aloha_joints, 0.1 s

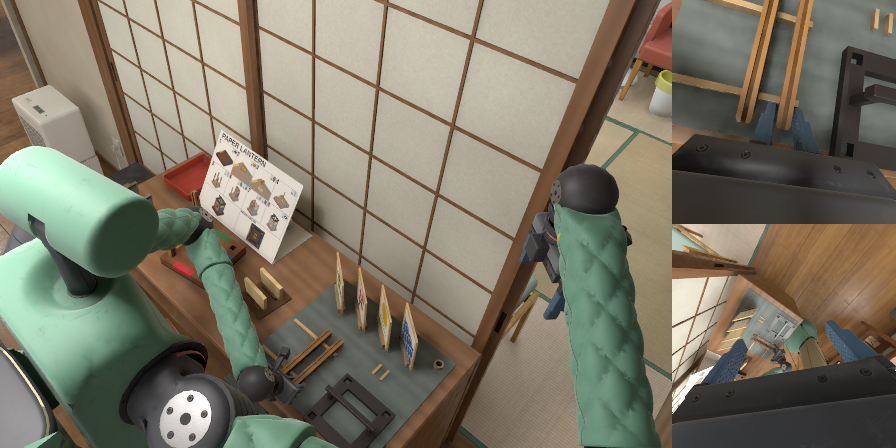R joints 111 74 -82 112 -74 113 -97, 619 -481 680, 0 0 -100, -67 -75 0, 110. L joints 51 21 -113 123 6 -98 112, 424 -59 30, 59 0 -81, 0 -100 0, 24. Torso joints 849. Camera -52 -600 1392, 53 46 -71, 69 -73 4
[0.893, 0.375, -1.969, 2.152, 0.100, -1.708, 1.960, 0.22, 1.932, 1.288, -1.438, 1.947, -1.286, 1.969, -1.689, 1.00, 0.849]

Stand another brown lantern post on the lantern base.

[0.892, 0.377, -1.969, 2.148, 0.099, -1.702, 1.959, 0.23, 1.932, 1.288, -1.438, 1.948, -1.286, 1.969, -1.689, 1.00, 0.849]
